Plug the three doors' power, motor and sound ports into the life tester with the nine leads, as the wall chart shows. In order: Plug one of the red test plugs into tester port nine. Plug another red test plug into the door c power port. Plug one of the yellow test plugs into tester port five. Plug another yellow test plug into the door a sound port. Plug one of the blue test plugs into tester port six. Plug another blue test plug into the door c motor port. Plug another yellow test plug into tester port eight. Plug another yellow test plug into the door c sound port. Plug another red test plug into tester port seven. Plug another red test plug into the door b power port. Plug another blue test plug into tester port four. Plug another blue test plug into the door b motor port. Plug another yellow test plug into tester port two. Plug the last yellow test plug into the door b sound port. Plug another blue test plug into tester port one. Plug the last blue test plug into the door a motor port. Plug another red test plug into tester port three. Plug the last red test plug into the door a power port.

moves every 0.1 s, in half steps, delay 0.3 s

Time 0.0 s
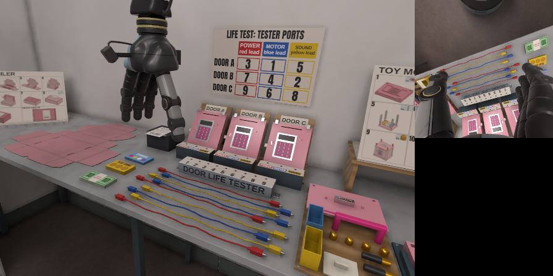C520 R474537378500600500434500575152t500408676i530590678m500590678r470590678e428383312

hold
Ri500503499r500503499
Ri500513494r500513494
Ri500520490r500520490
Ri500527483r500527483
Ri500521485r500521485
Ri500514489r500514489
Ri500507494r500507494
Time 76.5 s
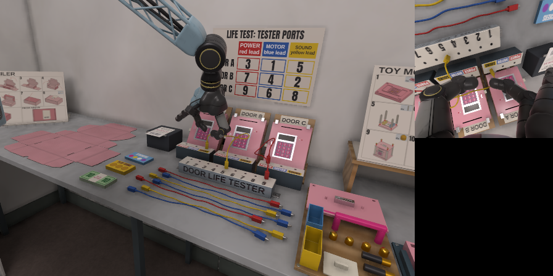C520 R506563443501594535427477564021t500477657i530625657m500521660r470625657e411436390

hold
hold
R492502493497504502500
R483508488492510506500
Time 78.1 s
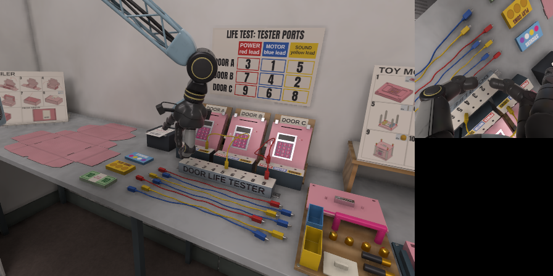C520 R480576423474596512472480594021t500477657i530625657m500521660r470625657e408440392

R451526459495526529500
R451528459496526528500e534512505
R453528458498526527500e538514504
R451528459499526528500e541514504
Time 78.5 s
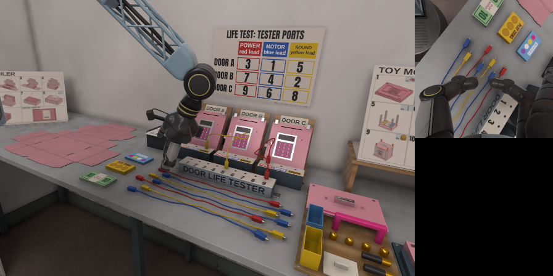C520 R469582414458590515494481598021t500477657i530625657m500521660r470625657e414440392

R454526459502524529500e545516503
R459524463504522525500
R469518473503516518500
R481510482501510512500
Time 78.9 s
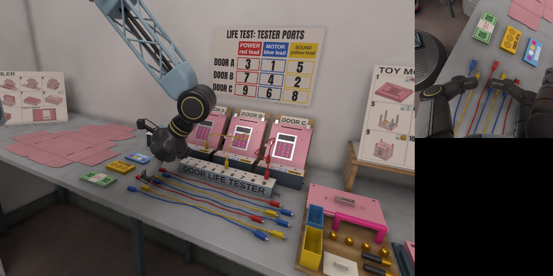C520 R458588406445580524517483597021t500477657i530625657m500521660r470625657e422443393

R490506490500506507500
hold
hold
hold
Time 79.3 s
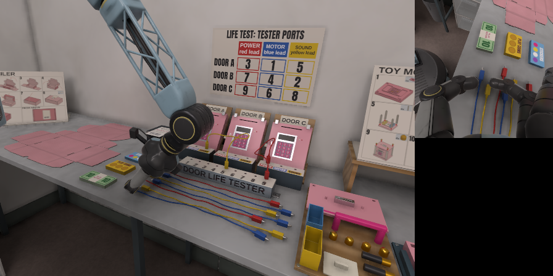C520 R453591402440575530527484595021t500477657i530625657m500521660r470625657e427445393

R496508501
R491516502
R485524504500498497500
R482530506
R486528505e484526509
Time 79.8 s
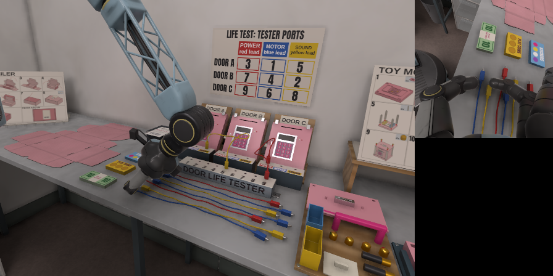C520 R453592402440574531528484595021t500477657i530625657m500521660r470625657e428447393

R494522505e490520507
R497514502
R498510501
Rt500500501
